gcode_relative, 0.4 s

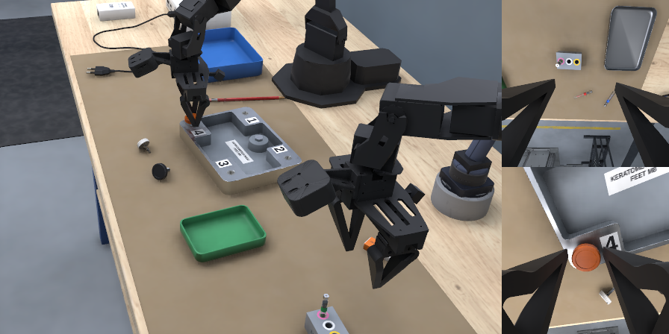R 401 -327 902, -1 0 -100, 15 99 0, 39. L 354 245 1031, 4 3 -100, -1 100 3, 66. Camera 686 709 1552, -30 -76 -58, -94 33 5

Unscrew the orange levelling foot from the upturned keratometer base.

T1 G91 G1 X0.0 Y0.0 Z0.0 A-0.7 B-0.1 C-51.1 S38.7
